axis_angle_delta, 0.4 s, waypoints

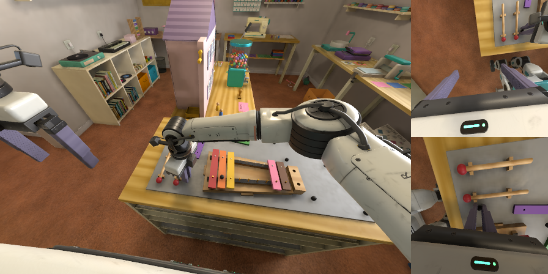R 399 120 23, 0 0 -100, 96 -26 0, 14. L 293 373 259, 0 0 -100, 0 -100 0, 128. Base. Head 8 47. Camera 149 11 535, 68 9 -73, 13 -99 0

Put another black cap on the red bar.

right position: 0.0 -2.9 5.2; rotation: 0.57 -0.82 -0.03 0.1; gripper: 0.0
base: 0.0 0.0 0.0
